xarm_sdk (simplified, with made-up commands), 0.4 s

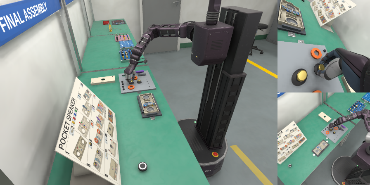R 518 -118 26, 0 0 -100, 74 67 0, 16, tips 13 24 104, 20 53 105, 5 53 106, -8 34 53, -18 33 48. Base. Camera 590 924 624, -10 -82 -56, -99 15 -5
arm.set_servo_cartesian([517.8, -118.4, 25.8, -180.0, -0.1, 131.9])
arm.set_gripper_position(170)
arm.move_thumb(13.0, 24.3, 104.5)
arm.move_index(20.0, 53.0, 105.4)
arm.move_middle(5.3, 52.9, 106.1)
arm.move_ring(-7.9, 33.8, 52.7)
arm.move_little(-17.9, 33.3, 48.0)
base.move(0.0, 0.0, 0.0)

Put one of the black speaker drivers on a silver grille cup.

arm.set_servo_cartesian([505.1, -59.9, 65.6, -180.0, 0.0, 131.9])
arm.set_gripper_position(14)
arm.move_thumb(12.9, 31.0, 102.6)
arm.move_index(19.9, 50.7, 104.7)
arm.move_middle(5.2, 48.3, 103.9)
arm.move_ring(-7.9, 33.8, 51.3)
arm.move_little(-17.9, 33.3, 46.2)
